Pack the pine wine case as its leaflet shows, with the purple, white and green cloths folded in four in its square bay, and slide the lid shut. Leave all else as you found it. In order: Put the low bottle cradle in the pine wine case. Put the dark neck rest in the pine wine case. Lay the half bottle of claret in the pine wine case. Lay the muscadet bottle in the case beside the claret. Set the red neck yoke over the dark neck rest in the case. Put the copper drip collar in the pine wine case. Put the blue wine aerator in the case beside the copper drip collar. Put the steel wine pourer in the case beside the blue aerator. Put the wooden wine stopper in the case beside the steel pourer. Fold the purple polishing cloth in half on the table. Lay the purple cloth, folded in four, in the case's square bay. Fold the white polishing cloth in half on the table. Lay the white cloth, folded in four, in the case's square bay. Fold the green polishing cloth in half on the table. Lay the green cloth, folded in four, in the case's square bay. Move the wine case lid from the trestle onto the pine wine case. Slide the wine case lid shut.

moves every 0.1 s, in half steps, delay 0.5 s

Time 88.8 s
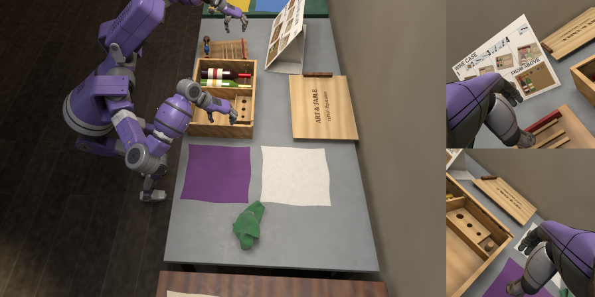C556 R483755455500600500599500510059t515509624i521584625m504584625r488585622e416742401 L501758600507600500400507497061t515491624i521415625m504416625r487414622e410732635

Lt500509501i501490501m500493501r500517495
Lt500516500i502484500m501485501r501539477
Lt500518499i502485500m502481500r502541458
Lt500513498i502489498m502485499r504527454
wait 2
Lr500500494
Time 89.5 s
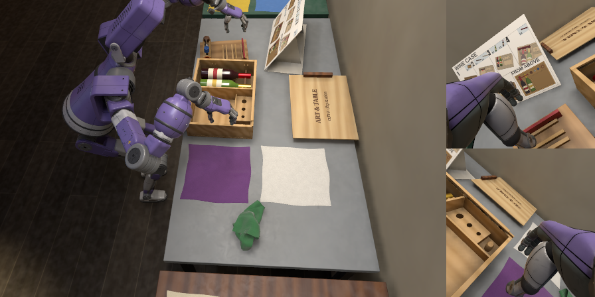C556 R483755455500600500599500510059t515509624i521584625m504584625r488585622e416742401 L501758600507600500400507497084t515503625i522402626m504405627r486444609e410732635

Li501500500
L503504501t500495502i500502501m500503501r500500497
L505508504t500498501m500502500r500500499
L509512506t500496501i500503500m500504500
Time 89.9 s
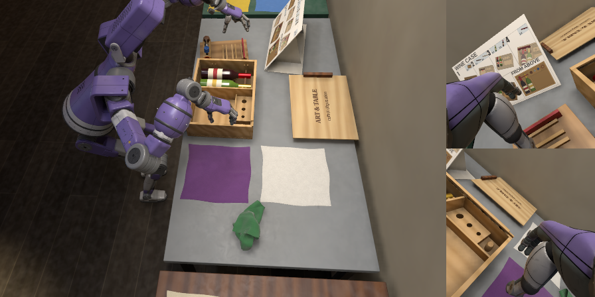C556 R483755455500600500599500510059t515509624i521584625m504584625r488585622e416742401 L501758600507600500400507497096t515512623i524396625m506394625r490460570e410732635

L512516507t500495501i500503500m500506500
L514520507t500494501i500504500m500504500
L518524509501500502500t500493501i500506500m500506500
L518526509t500491500i500510500m500510500
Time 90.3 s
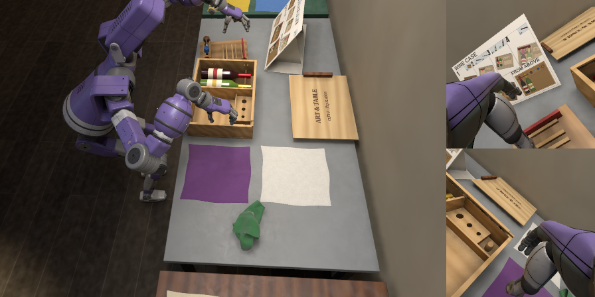C556 R483755455500600500599500510059t515509624i521584625m504584625r488585622e416742401 L502760601507600500400507497096t515510624i524398626m506396626r490460566e410732635

L517524508i500510500m500511500
L516524509i500510500m500511500
L516528509500498500500t500496499i500505500m500510500
L513530508t500492500i500507500m500506500
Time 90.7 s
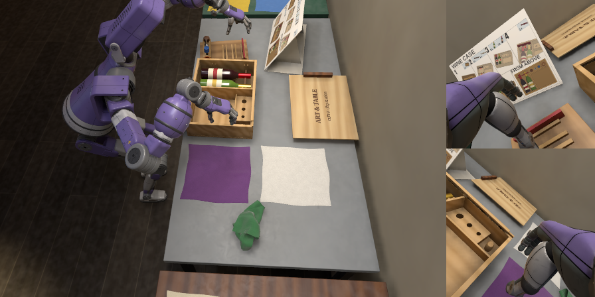C556 R483755455500600500599500510059t515509624i521584625m504584625r488585622e416742401 L505764602506600500400506497087t515504625i524403626m506401626r490460566e412733634

L512530507t500490500i500506500m500506500
L508530504500500500500t500492500i500510500m500506500
L504532502t500492500i500506500m500508500
L503532501t500491500i500506500
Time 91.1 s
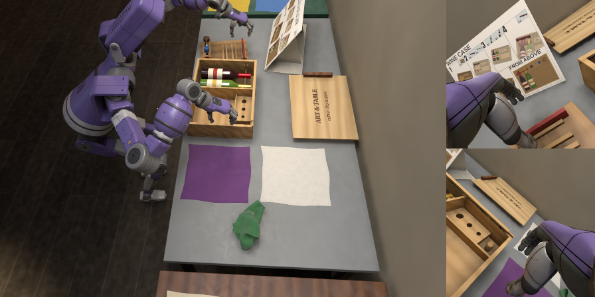C556 R483755455500600500599500510059t515509624i521584625m504584625r488585622e416742401 L509770604506600500400506496064t515495625i524416626m506416626r490460566e413736633

L501530502t500490500i500506500m500506500
L500528500t500496499i500506499m500506499e498500501
L500524500t500495499i500506499m500506499
L500516500t500494498m500503499r500499499
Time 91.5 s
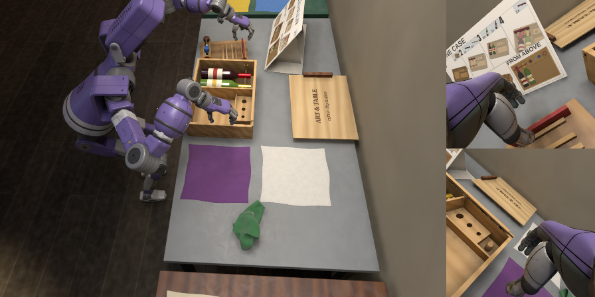C556 R483755455500600500599500510059t515509624i521584625m504584625r488585622e416742401 L510776605506600500400506496047t515486625i524424626m506423626r490460566e414738633

L500512500t501480495i499509498m500507497r500500498
L500506500t500498500i500500501m500501500r500499500
Lt501492498i499504499m500505499r500500499
Lt499509503i501496501m500498502r500500501
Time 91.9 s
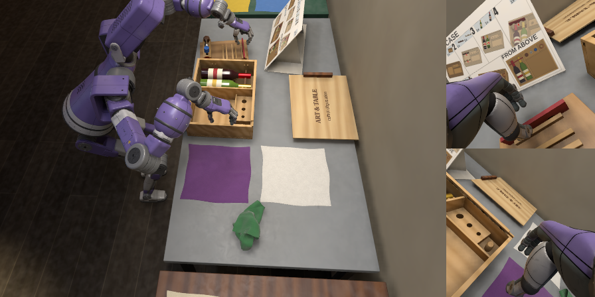C556 R483755455500600500599500510059t515509624i521584625m504584625r488585622e416741401 L511782605506600500400506496032t515477624i524431625m506430625r490460566e414739633

hold
L500502500t499506502i501497501
L500514500
L500528500t500499500i500502500m500501500
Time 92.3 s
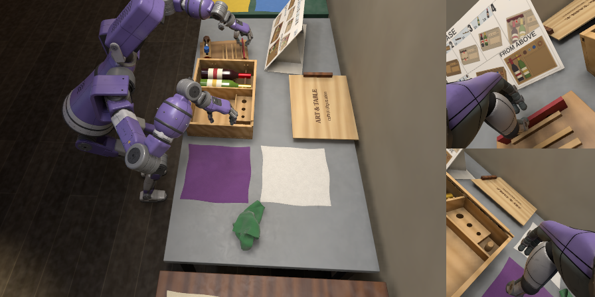C556 R483755455500600500599500510059t515509624i521584625m504584625r488585622e416741401 L511784605506600500400506496018t516468623i523435625m506434624r490460565e414740633

L500534500i500502500
L500532500
L500520500
hold
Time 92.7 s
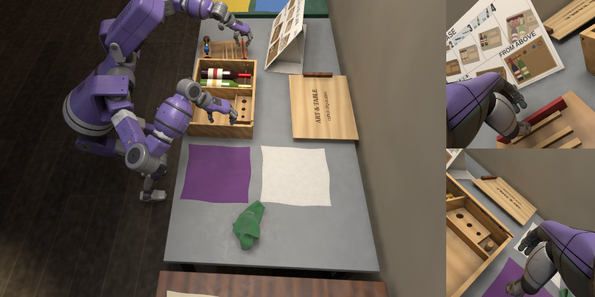C556 R483755455500600500599500510059t515509624i521584625m504584625r488585622e416741401 L511786605506600500400506496025t515473624i524433625m506433625r490460566e414741633

hold
hold
hold
Lt500495500i500505500m500505500
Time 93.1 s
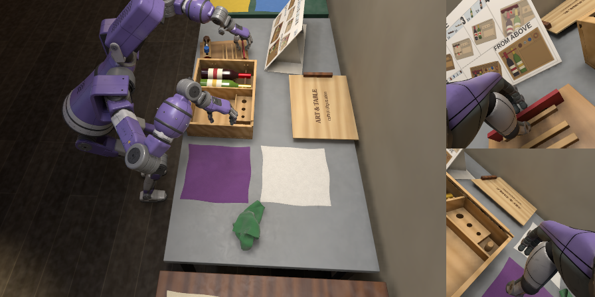C556 R483755455500600500599500510059t515509624i521584625m504584625r488585622e416741401 L511791605506600500400506496023t515472624i524435625m506434625r490460566e414743633

hold
Lt500495500i500505500
Lt500495500i500505500m500505500
Lt500495500i500505500m500505500
Lt500495500i500505500
Lt500495500i500506500m500505500
Lt500498499i499502499m500501499
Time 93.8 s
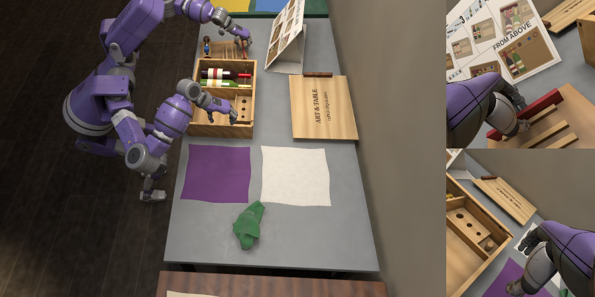C556 R483755455500600500599500510059t515509624i521584625m504584625r488585622e416741401 L511791605506600500400506496013t515467625i524440625m506439625r490460566e414743633

Lt501491497i498505498m500504498r500500499
Lt502482493i497508496m500507496r500500497
Lt502478491i498510496m500509496
Li498511496r500500497
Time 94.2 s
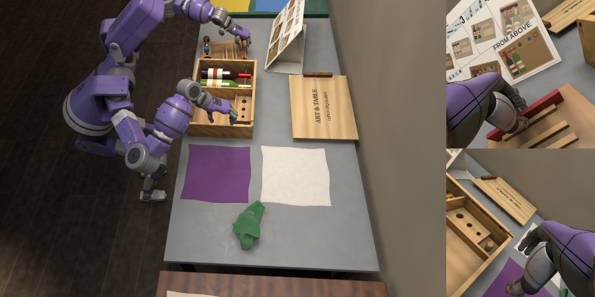C556 R483755455500600500599500510059t515509624i521584625m504584625r488585622e416741401 L511791605506600500400506496006t515464625i525444626m506443626r490460566e414743633

Lm499510496r500500497
Lm499510495
Li498512495r500500497
hold
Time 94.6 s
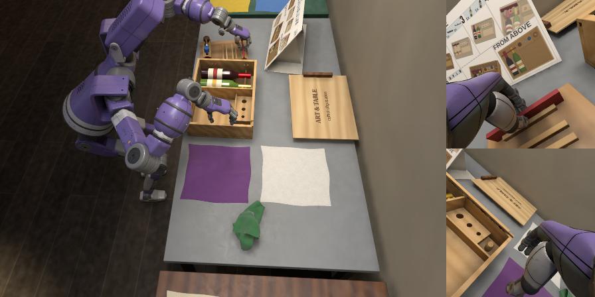C556 R483755455500600500599500510059t515509624i521584625m504584625r488585622e416741401 L511791605506600500400506496003t515462624i524444626m507444625r490460563e414743633

Lr500499497
hold
hold
Li497511496r500499498
